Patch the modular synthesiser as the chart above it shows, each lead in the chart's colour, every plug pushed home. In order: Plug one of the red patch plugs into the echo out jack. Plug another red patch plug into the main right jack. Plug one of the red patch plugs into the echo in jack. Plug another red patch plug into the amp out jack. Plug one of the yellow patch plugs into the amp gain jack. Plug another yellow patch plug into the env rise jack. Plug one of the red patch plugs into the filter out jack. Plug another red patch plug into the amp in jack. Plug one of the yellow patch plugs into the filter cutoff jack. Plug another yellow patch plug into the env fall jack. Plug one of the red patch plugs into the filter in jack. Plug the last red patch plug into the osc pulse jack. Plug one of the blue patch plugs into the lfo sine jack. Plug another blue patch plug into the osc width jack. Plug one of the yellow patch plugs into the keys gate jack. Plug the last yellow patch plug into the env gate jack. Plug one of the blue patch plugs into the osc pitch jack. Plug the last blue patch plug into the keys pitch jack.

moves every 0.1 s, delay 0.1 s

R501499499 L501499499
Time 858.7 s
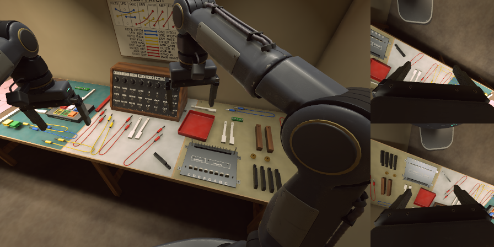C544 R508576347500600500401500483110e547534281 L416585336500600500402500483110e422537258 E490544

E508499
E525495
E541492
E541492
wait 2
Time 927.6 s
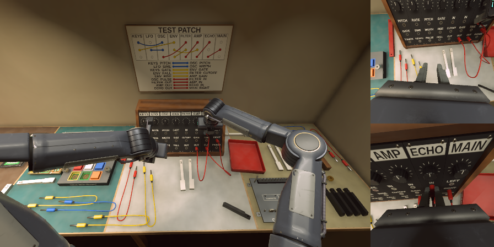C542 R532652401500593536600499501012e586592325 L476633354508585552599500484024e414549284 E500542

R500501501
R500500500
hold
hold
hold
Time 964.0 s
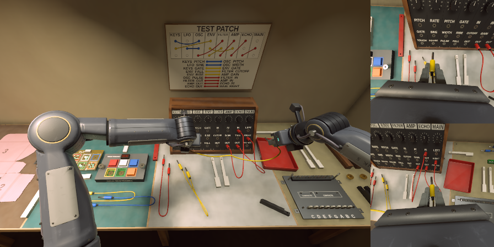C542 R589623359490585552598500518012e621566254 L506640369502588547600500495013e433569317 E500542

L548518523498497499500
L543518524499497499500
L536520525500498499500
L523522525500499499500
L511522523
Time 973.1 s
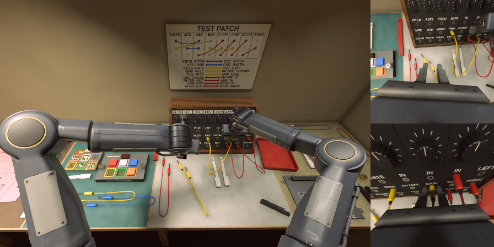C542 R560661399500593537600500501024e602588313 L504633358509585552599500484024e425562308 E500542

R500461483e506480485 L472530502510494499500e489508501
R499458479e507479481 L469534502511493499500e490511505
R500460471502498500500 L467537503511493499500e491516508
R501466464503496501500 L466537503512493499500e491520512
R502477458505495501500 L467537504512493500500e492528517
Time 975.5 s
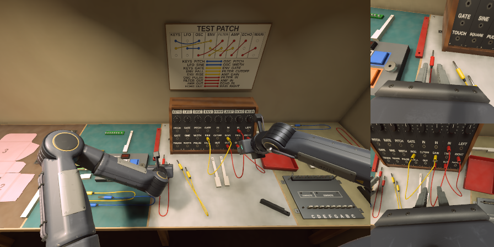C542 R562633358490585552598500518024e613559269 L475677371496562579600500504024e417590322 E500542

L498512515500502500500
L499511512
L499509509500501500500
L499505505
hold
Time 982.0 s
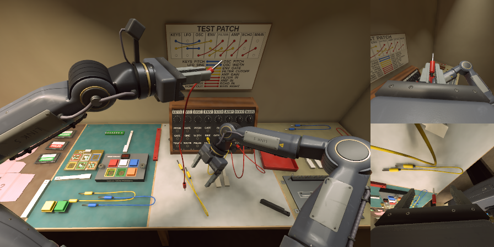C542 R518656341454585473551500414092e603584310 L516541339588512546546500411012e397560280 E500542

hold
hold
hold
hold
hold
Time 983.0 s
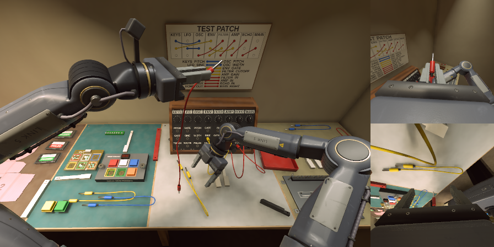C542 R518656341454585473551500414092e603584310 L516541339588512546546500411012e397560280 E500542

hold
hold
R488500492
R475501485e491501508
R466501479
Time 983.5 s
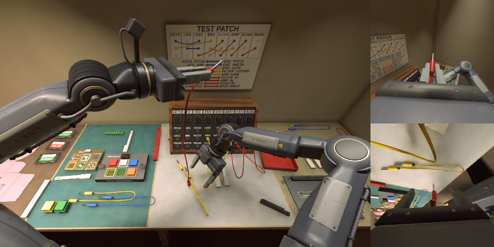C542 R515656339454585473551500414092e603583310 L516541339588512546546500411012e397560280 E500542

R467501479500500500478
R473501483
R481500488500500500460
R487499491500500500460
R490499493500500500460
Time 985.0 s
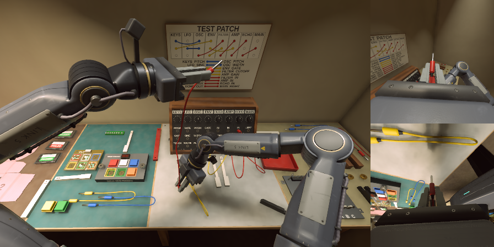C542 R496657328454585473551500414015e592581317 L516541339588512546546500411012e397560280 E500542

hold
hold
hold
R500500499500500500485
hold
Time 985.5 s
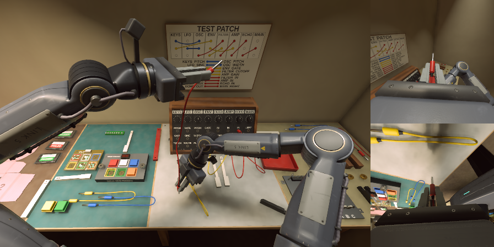C542 R497657328454585473551500414015e592581317 L516541339588512546546500411012e397560280 E500542

R500499499
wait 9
R500500499
hold
R501500499
hold
hold
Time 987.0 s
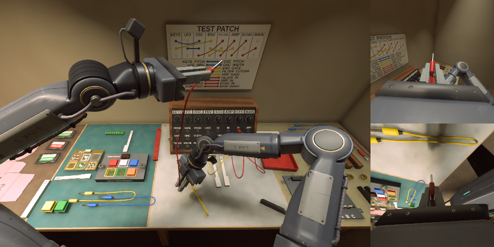C542 R496657328454585473551500414012e592581317 L516541339588512546546500411012e397560280 E500542

R506495500502496497500 L489508497498496504500
R512489501504491494500 L476518495495493507500
R517484502506487492500 L468524494492491510500
R520484503506485492500 L470524495491491512500e494497475
R522483504505483494500 L475520497489492514500e501493481
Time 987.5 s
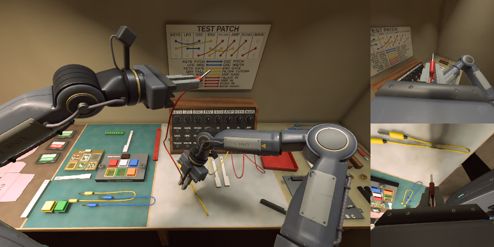C542 R501653329463589473560500420012e591577315 L508547338583522552553499415012e394559272 E500542

R521483504504482496500 L482516497487494514500e506491490
R521484504504482497500 L485513497486495513500
R521484504505482498500 L486513497486496512500e509491501
R521484504507482499500 L485513498487495512500e509493505
R520485504509483499500 L485513498487494511500e511491503
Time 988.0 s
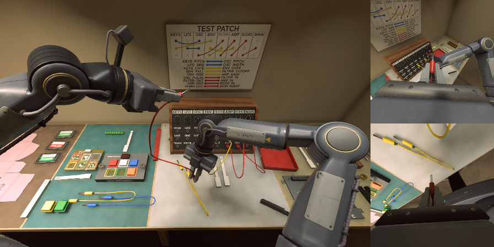C542 R512645332479594472582501443012e592574312 L497556337568552552563494423012e396555267 E500542

R519486503511485499500 L486513498487492511500e512490501
R519486503512486499500 L485514497487490510500e512490502
R518486504514487498500 L485514497488489509500e512490498
R518486505515489497500 L485515498489488508500
R518487504516490497500 L485515498491486507500
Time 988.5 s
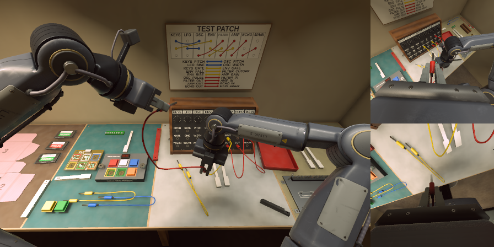C542 R522637334487598487595508469012e597568304 L489564336549575545576490435012e402551267 E500542

R518487505516491497500 L485516498494484505500
R519487505517492495500e509485473 L485517499495483504500
R518487506517493494500 L485518499497482504500
R519487506517493494500 L484518499500482503500
R519487506516492494500 L483520499503482503500
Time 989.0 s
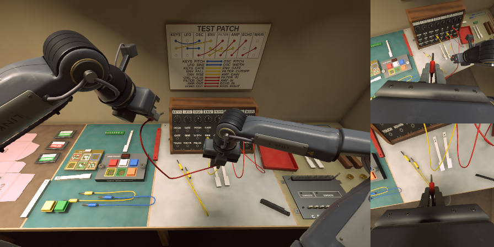C542 R531631338495599515599507487012e601559291 L481572336529584547591491461012e407546261 E500542

R519487506516491495500 L480525500505483503500
R520487507516490496500 L478531501508485503500
R520488508515489498500e511494464 L475537502510494502500e473519496
R519489508513488500500 L474542504509504502500e465528497
R517490507511489500500 L476545505505510501500
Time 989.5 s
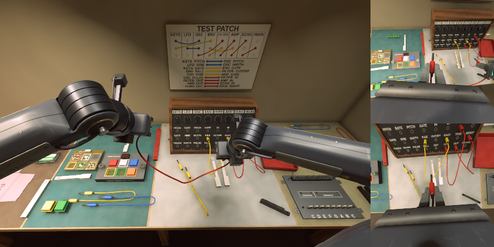C542 R542624342497591542600501505012e604552272 L470587337511578561599498485012e400550257 E500542

R514492506509491500500 L480546506500511501500
R508495503505495501500 L483546508494504502500
L485546509490496503500e513487503
L489540509490492503500e524475504
L491532507492492502500
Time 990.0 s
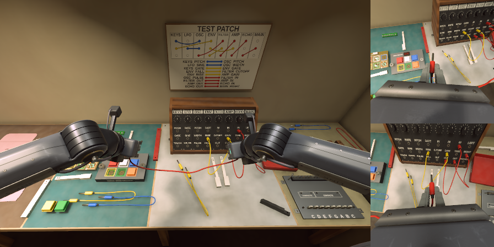C542 R548621345490585552598500518012e611555263 L460612342514581557597500476012e392558259 E500542

L495517503496495501500
L498506500
hold
hold
hold
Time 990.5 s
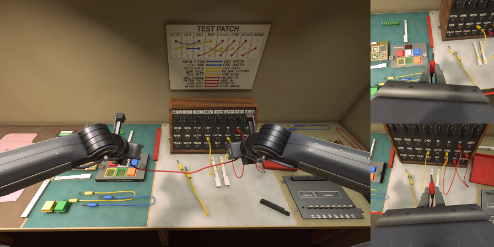C542 R547621344490585552598500518012e611555264 L457621344508585552599501483012e397553261 E500542

B500497500
B501487501
B502473502
B502465502
B502469502
B501484501
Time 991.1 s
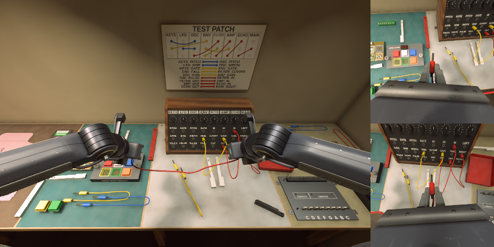C542 R548621344490585552598500518012e612555263 L458621344509585552599500483012e398553261 E500542

hold
L494500499
R498499499
hold
hold
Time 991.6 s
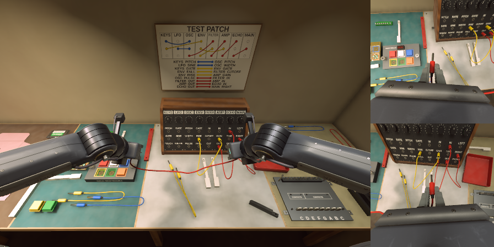C542 R548621344490585552598500518012e612555264 L458621344509585552599500483012e398553261 E500542

hold
hold
hold
hold
R500502514499501500500 L514500505
R500504529498503500500 L529500511e516493529
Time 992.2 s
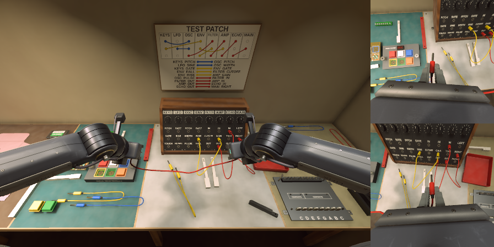C542 R547621345490585552598500518012e611555264 L457621344508585552599501483012e397553261 E500542

R501505540497504500500 L541500515e515501545
R501506545497505499500 L545501517e514509554
R501507547497505499500 L547501517e519511556
R500508549497505499500 L549500517
R501507550496505500500 L545500515
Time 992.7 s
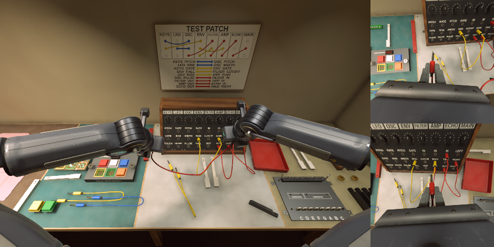C542 R548624365494588548599500511012e608561284 L477622352508585552599501484012e406554283 E500542

R501508550496505500500e485526546 L537500512501501499500
R501513546497505499500e484527542 L521500507
R500521540498505499500 L508499501
R500531521499504500500
R500541501
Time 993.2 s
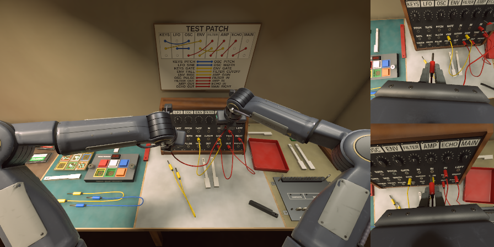C542 R548632389499591541600500502012e600574306 L492622357509585552599500483012e415557298 E500542

R501539496
R500532503500500500500
R500517507
R500507503
L499499499
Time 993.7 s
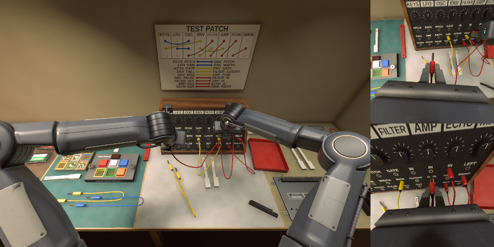C542 R548649392500591541600500500012e600581311 L492622357509585553599500483012e415557298 E500542

hold
hold
hold
hold
hold
R499502504
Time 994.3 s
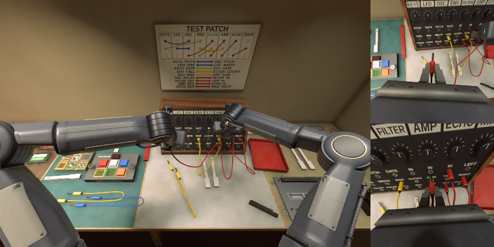C542 R548649392500591541600500500012e600581311 L492622357509585553599500483012e415557298 E500542

R498506509
R498507510
R500505509500500500500
R500505510
hold
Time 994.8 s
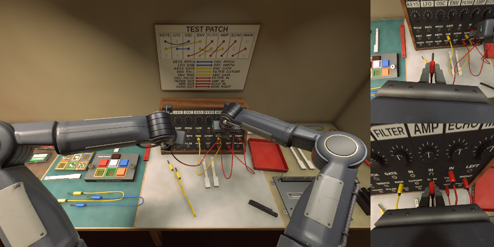C542 R548651396500592540600499500012e598583315 L492622358509584553599500483012e415557299 E500542

hold
R501498496
R500490484e511490486
R500477470502499501500e514482479
R500465464502498501500
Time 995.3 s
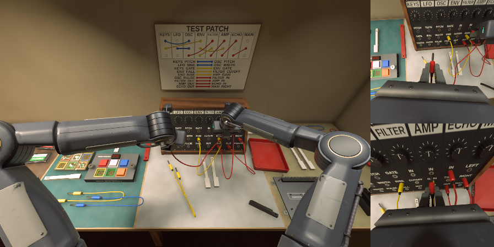C542 R548649392500591541600500500012e600581311 L492622358509585552599500483012e415558298 E500542

R500463460504495500500
R500470457505492500500
R500483453506491500500
R500494450506492501500e515480456
R500502456505494501500e511486464
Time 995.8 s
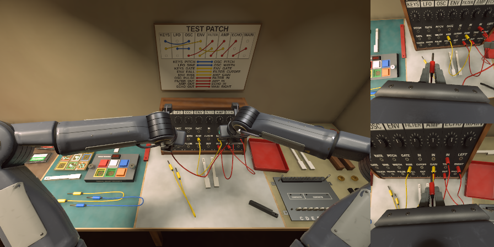C542 R548635374496588547600500509012e608567292 L492622357509585552599500483012e415557298 E500542

R500504464503495501500
R499503479
R499501492500499500500
hold
hold
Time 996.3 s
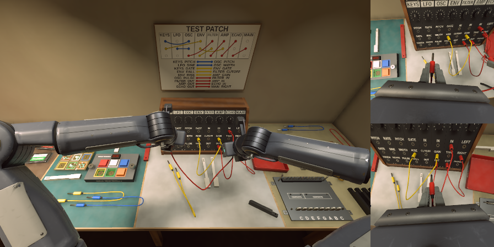C542 R548636357491585552598500517012e611561280 L492622358509585553599500483012e415558298 E500542

hold
hold
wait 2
R499503488502494500500 L501508489501504500500
R498506477503488501500 L503516479503508499500
R497508468504483501500 L505523470505512499500
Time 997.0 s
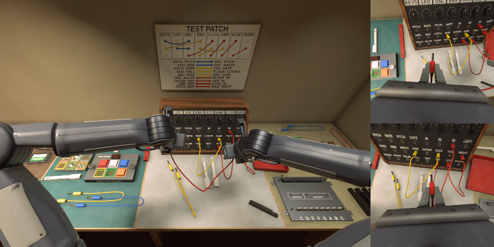C542 R548637354488584552597500523012e611561278 L492625355511584553598500479012e415557297 E500542

R497510465505481502500e517507469 L506526466506514498500e489503494
R496511465505481502500e520513470 L506528465505515498500
R496512465504481503500 L506529465504515498500
R496512465503480503500 L505525470504512498500
R496511467504480503500 L504518477503509498500
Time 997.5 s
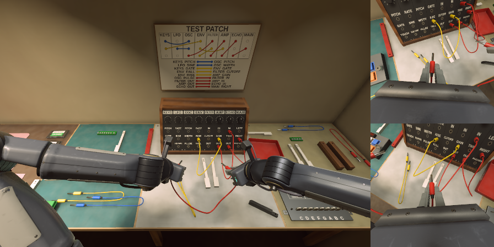C542 R546643337467579551584500554012e620565263 L495639338527578556590500456012e410559295 E500542

R496511468504481503500 L502509487502505499500
R496512469503481503500 L500503495
R495513470503480503500
R495513473503480504500
R495514475503480504500
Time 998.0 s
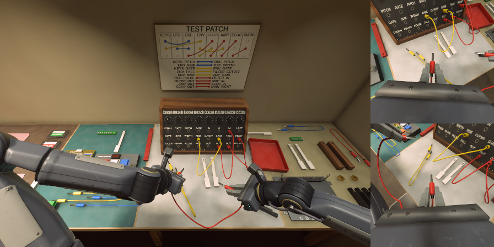C542 R544649321446574541561500580012e632586249 L496642334532577556587500450012e409560296 E500542

R494514477503480504500
R494515481502481504500
R494516487502481504500
R494519497502480504500
R493522508501480504500
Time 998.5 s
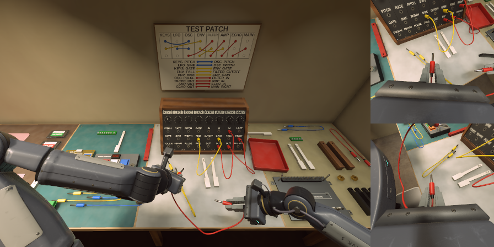C542 R541657313430567524533500594012e637613243 L496642334532577556587500450012e409560296 E500542

R492527516501481504500
R492531520501483503500
R494534515501488502500
R497534509500493501500e492529515
R499531503e494523504
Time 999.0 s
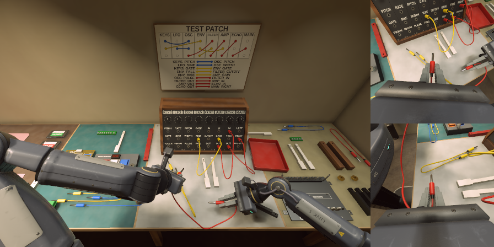C542 R538673320421562501501500600012e635633260 L496642334532577556587500451012e409560296 E500542

R499526500
R500515499
hold
R500500499
hold
hold
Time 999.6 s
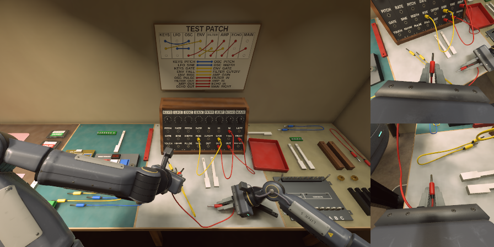C542 R538682321421562500500500600012e633640261 L496642334532577556587500451012e409560296 E500542

hold
R499498500
L499500499
R499499500
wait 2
R500499499500500500510
R500499499500500500503
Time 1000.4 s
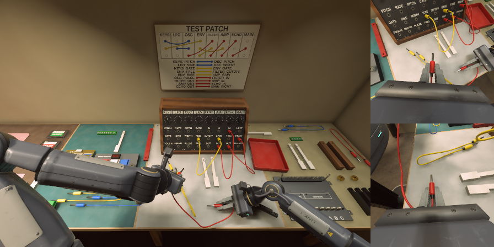C542 R538682321421562500500500600012e633640261 L496642334532577556587500451012e409560296 E500542

hold
hold
R500500499500500500492
R500501499500500500492
R500501499500500500494
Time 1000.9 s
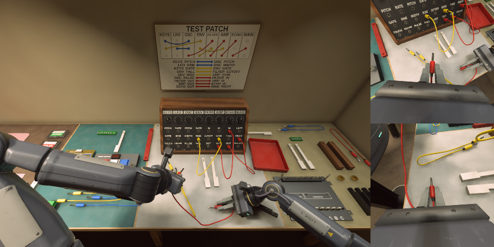C542 R538682321421561500500501600012e633640261 L496642334532577556587500451012e409560296 E500542

R500500499500500500494
R500500499500500500494
hold
hold
R501483499
R503465499
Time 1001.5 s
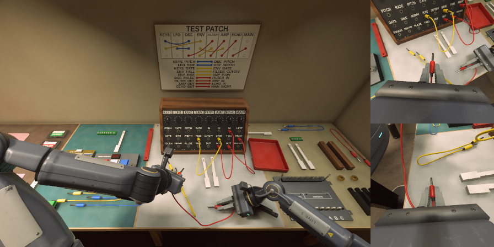C542 R538682321421561500500501600012e633641260 L496642334532577556587500451012e409560296 E500542

R504452499
R504446500
R505443504500502499500
R505446509500506498500e504467502
R505454516500512496500
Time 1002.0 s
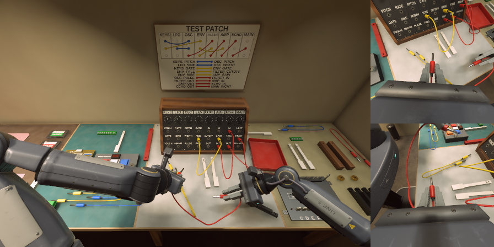C542 R541656322422563502503500600012e636626261 L496642334532577556587500451012e409560296 E500542

R505467522500516496500
R505474526499519495500
R505478527499519494500
R504480526499518494500
R504480527498519495500
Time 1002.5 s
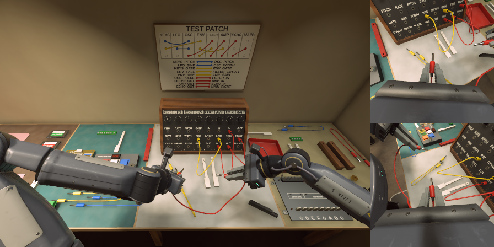C542 R544640334432570522532500595012e636606263 L496642334532577556587500451012e409560296 E500542

R503481527498519495500
R503483527498519494500
R502484528497519495500
R502485529496519495500
R502487529496518495500
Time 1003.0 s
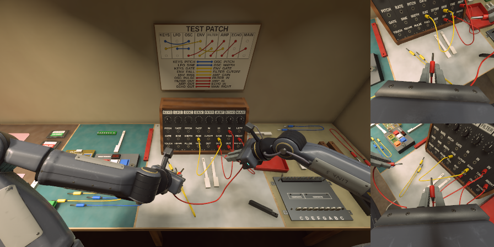C542 R545632349450577539562501579012e629582268 L496642334532577556587500451012e409560296 E500542

R502488530496518495500
R502490530496519496500
R502492531496519496500
R502493532495519496500
R501495532495518497500
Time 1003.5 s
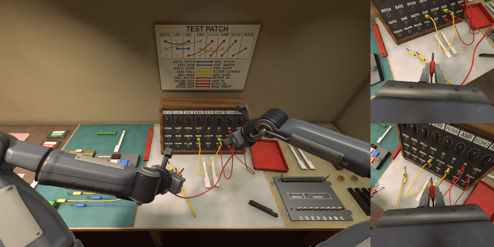C542 R546627364468583545582500557012e615566279 L496642334531577556587500451012e409560296 E500542

R501497533495519497500
R501499533495519498500
R501500535495519498500
R502501535495518498500
R502505534494518498500
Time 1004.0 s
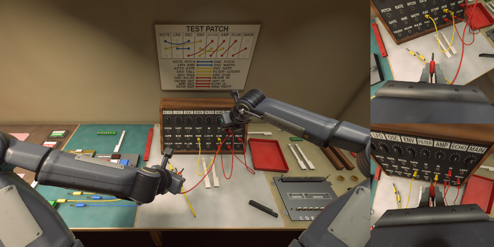C542 R547626384489589544597500523012e603565295 L496642334531577556587500451012e409560296 E500542

R502511529494518499500
R501528513496513500500e489517523
R500541497499507500500
R501542497
R500533504
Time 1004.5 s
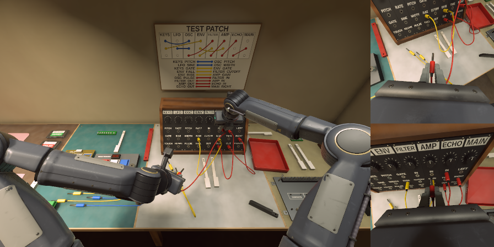C542 R548639392500592538600500500012e595571308 L496642334532577556587500451012e409560296 E500542

R500519506
hold
hold
hold
hold
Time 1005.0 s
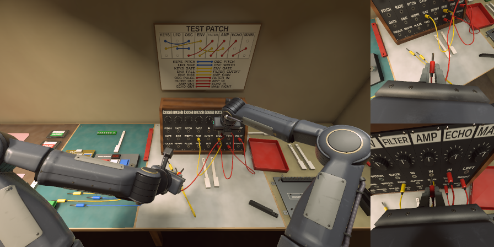C542 R548646394500592538600500500012e595575311 L496642334532577556587500451012e409560296 E500542

hold
R500502503
R500505507500500499500
R500506510
R500504508
R500502504
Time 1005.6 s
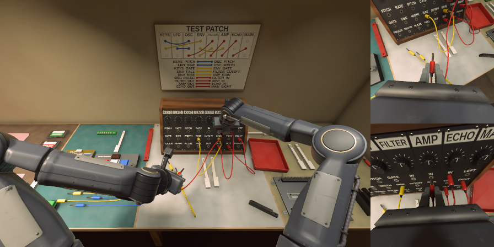C542 R548648397500592538600499500012e594577313 L496642334532577556587500451012e409560296 E500542

R500500501
hold
hold
R500503506
R500507513
